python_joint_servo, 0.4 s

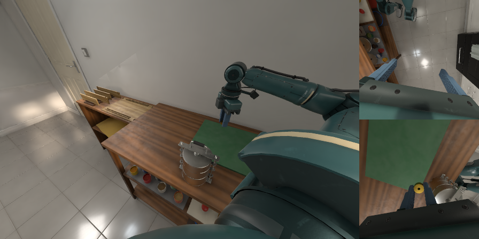R joints 81 98 -70 116 96 -100 -39, 311 -463 230, -1 -1 -100, -85 53 1, 23. L joints -21 127 34 110 124 -86 36, 388 309 334, 0 0 -100, 0 100 0, 110. Torso joints 423. Base. Head -38 36. Camera 98 -54 547, 64 -50 -59, -61 -79 0
right.servo_j([1.412, 1.709, -1.227, 2.027, 1.670, -1.742, -0.682])
right.gripper.move(0.023)
left.servo_j([-0.367, 2.211, 0.592, 1.916, 2.172, -1.495, 0.628])
left.gripper.move(0.110)
torso.move(0.423)
base.move(0.000, 0.000, 0.000)
head.move(-0.662, 0.627)

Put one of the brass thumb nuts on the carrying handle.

right.servo_j([1.429, 1.470, -1.146, 2.147, 1.722, -1.827, -0.838])
right.gripper.move(0.000)
left.servo_j([-0.370, 2.208, 0.590, 1.920, 2.168, -1.489, 0.630])
torso.move(0.426)
